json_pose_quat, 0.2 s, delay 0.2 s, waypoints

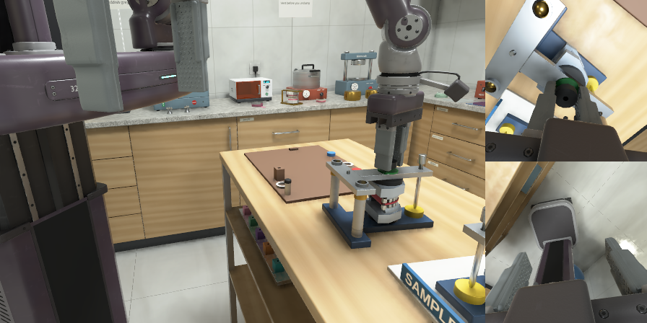R 315 -152 1165, 0 0 -100, 0 -100 0, 94. L 483 260 989, 0 0 -100, 48 88 0, 27. Base. Camera 489 -351 1187, -42 85 -33, 90 44 -3
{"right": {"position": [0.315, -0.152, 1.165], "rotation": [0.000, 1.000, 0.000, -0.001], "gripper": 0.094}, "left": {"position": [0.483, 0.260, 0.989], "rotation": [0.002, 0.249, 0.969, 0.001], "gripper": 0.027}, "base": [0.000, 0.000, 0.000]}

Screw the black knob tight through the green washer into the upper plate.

{"right": {"rotation": [0.000, 1.000, 0.000, 0.000]}, "left": {"position": [0.483, 0.260, 0.986], "rotation": [0.002, 0.571, 0.821, 0.000], "gripper": 0.000}, "base": [0.000, 0.000, -0.001]}
